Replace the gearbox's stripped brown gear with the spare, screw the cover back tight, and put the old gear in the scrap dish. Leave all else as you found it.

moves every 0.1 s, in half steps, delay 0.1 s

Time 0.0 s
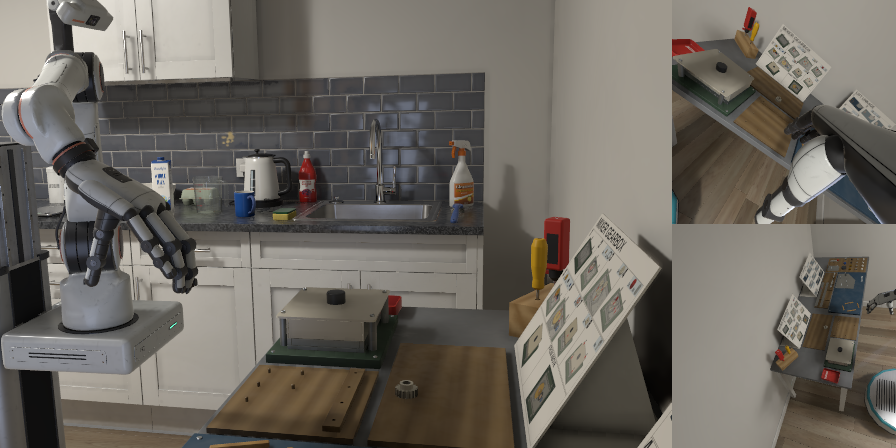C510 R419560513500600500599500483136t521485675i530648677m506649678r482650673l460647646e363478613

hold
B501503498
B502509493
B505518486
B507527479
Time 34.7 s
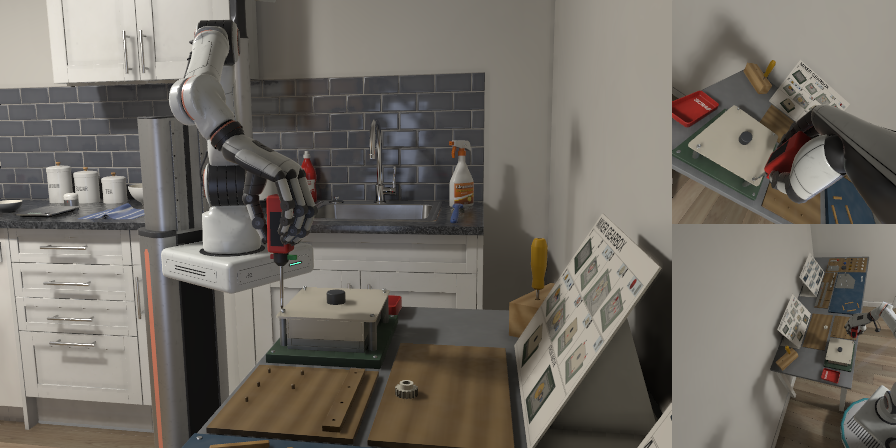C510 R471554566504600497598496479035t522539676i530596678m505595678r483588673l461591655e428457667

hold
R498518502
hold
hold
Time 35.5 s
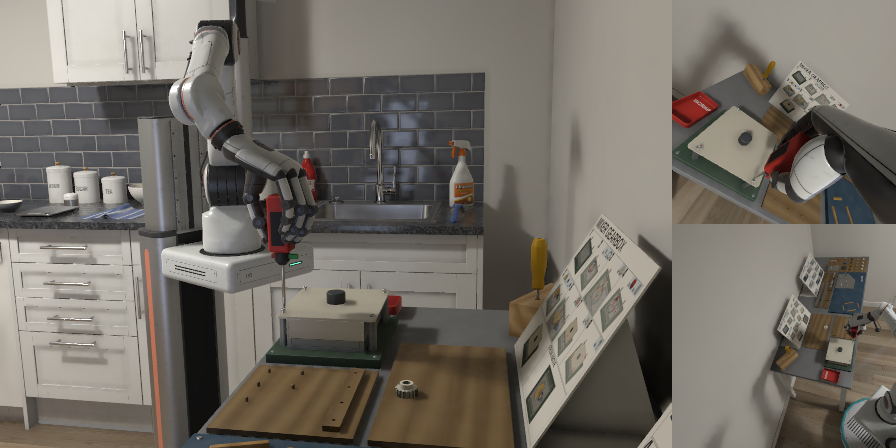C510 R472553566504600497598495479035t522539676i530596678m505595678r483588673l461591655e428457667

R502492502
R512468499
R551464490
R589478482
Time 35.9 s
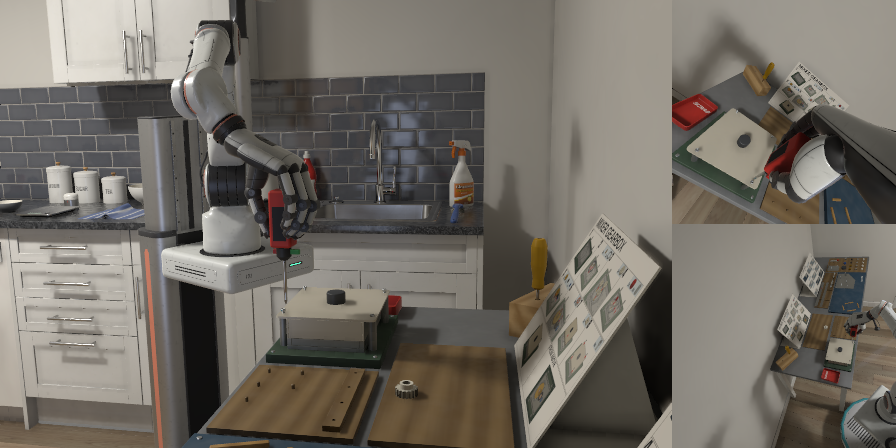C510 R474550565504600497598496479035t522539676i530596678m505595679r483588673l461591655e429457668

R609494480
R611496478
R611494478
R605494479
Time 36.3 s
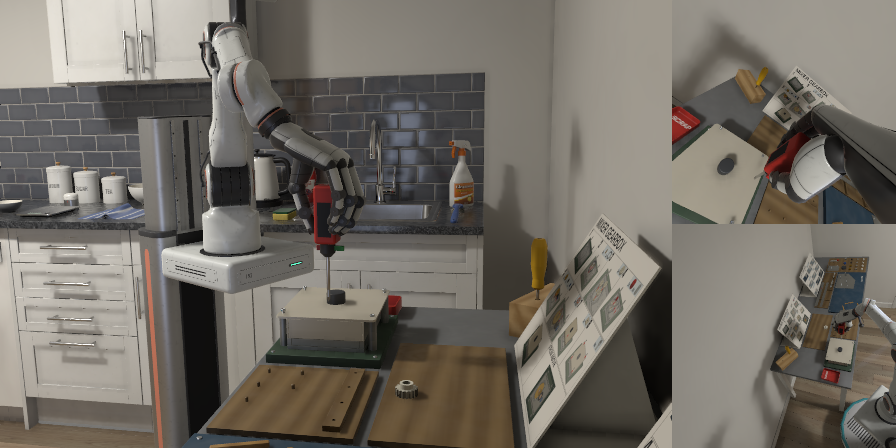C510 R497549560503600498598497479035t522539676i530596678m505595679r483588673l461591655e434459661

R580498485
R555502490
R527500497
R508496501
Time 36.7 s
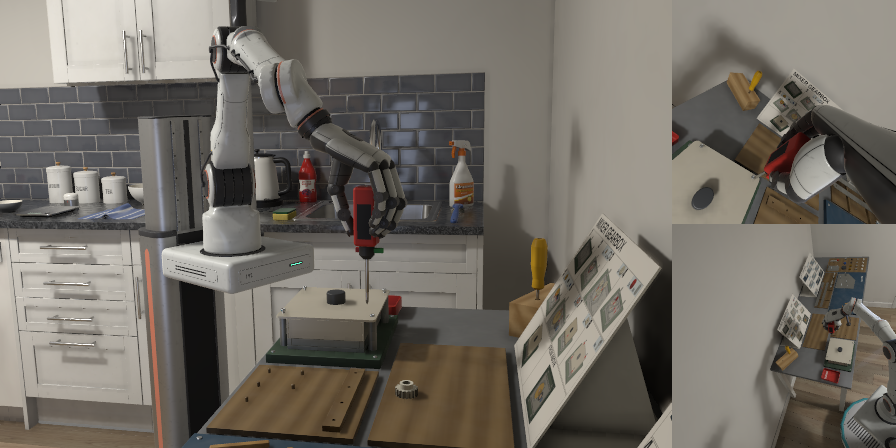C510 R513549557503600498598497479035t522539676i530596678m505595679r483588673l461591655e440462655

hold
hold
hold
hold
hold
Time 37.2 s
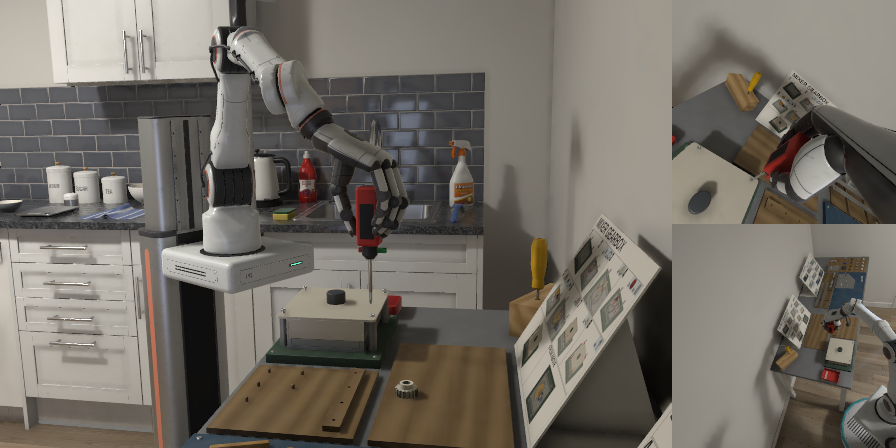C510 R513549557504600497598496479035t522539676i530596678m505595679r483588673l461591655e440462655

R502504502
R502510502
R502514502
R500512502
R498512502
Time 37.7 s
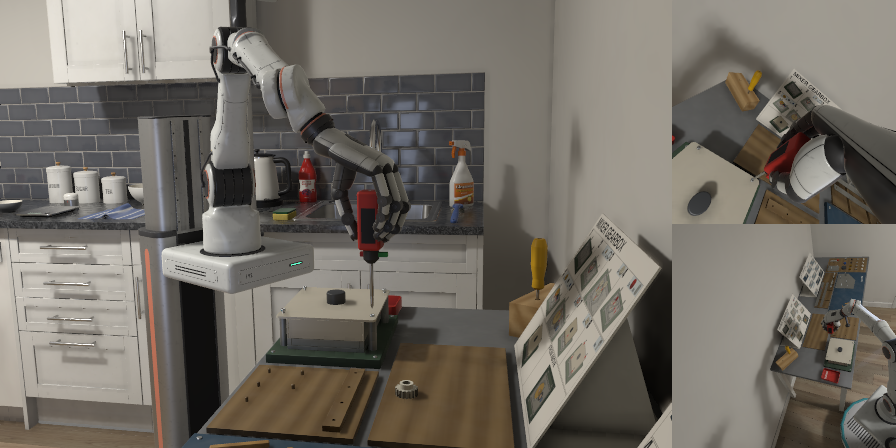C510 R514552557504600497598496479035t522539676i530596678m505595679r483588673l461591655e441463654

R498514502
R498516502
R500516504
R498514504
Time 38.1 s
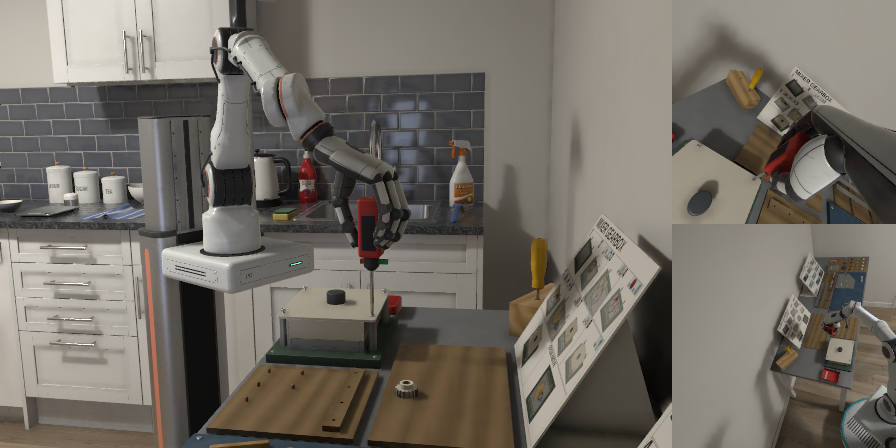C510 R514555557504600497598495479035t522539676i530596678m505595679r483588673l461591655e441463653

hold
R498514502
hold
hold
